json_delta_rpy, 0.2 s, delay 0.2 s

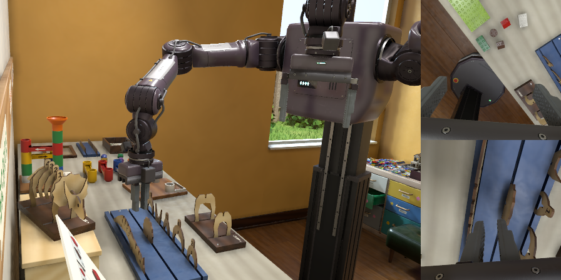R 547 -259 116, 1 1 -100, -100 4 -1, 16. L 442 158 414, 0 0 -100, 50 -87 -1, 110. Camera 1110 506 512, -71 -67 -21, -69 72 7

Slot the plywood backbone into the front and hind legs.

{"right": {"position": {"x": 7.7, "y": 0.0, "z": -14.3}, "rotation": {"roll": 0.1, "pitch": 0.4, "yaw": -6.1}}}
